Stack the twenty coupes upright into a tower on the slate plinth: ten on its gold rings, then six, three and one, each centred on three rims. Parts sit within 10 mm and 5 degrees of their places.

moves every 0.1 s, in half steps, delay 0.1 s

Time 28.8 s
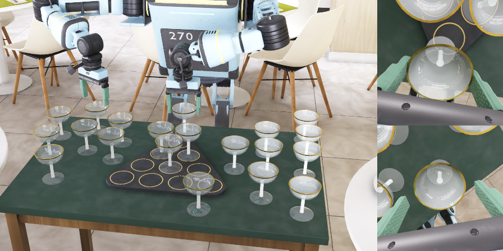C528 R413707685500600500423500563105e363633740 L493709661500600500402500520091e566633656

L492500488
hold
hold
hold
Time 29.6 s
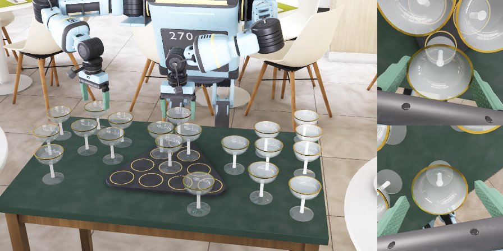C528 R413712685500600500423500563105e363634739 L490712657500600501401500516091e564635656

R502530500 L501516496
R500518500 L500508500
hold
L500500500
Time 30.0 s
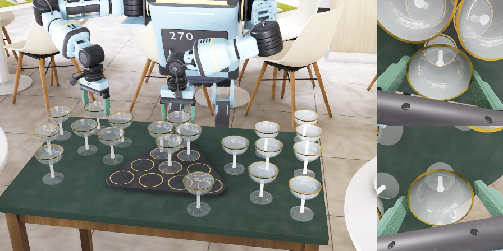C528 R413718685500600500423500563105e363636738 L490715656500600501401500516091e563638656

R500500500500500502479 L500502500502500500510
L500502500502500500509
hold
hold
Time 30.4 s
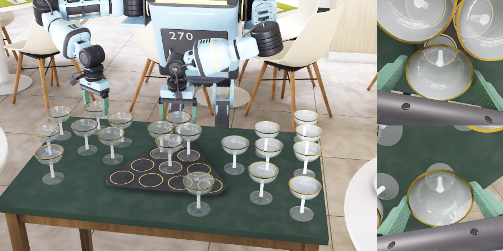C528 R413718685499600500423499563091e363636737 L490715656500600502401500516100e563638656

hold
hold
R500474500 L500474500
R500446500 L504452501e508466499
R502424490500504498500 L526450503498496500500
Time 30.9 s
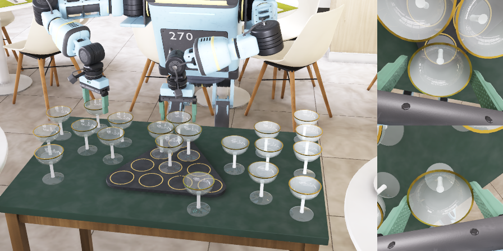C528 R413712685499600500423500563091e363635739 L490710656500600502401500516100e564634656

R504416478500508498500 L552462505500492500506
R509410463500510500500e505466481 L580472506500490500500
R515410452500512502500e513460462 L599480505500488500500
R527418442500514500500e520462443 L606490507500486500500
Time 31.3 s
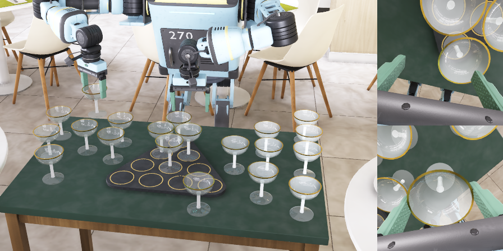C528 R414695679500600500427500568091e364630737 L503703657500600501401500510106e575630656

R538430434500514500500e530464432 L608496507500486500500
R548444423500512500500e541468418 L608498507500486498500
R557458419500512500500e550470413 L608500507500486498500
R564474416498514500500e558474413 L608502507500486500500
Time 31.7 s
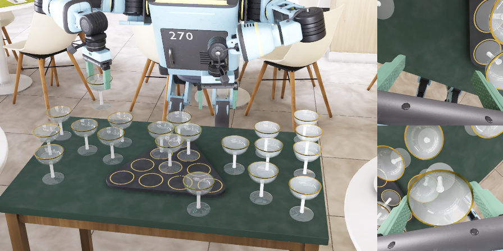C528 R423681664500600501434499575091e370622723 L527703659500600501400500499106e598628662

R568482417498514500500 L608504507500486500500
R570490417498514500500 L608506507500486498500
R568498417498514500500 L608506507500486498500
R568508417500514500500 L608506507500488500500e586506585
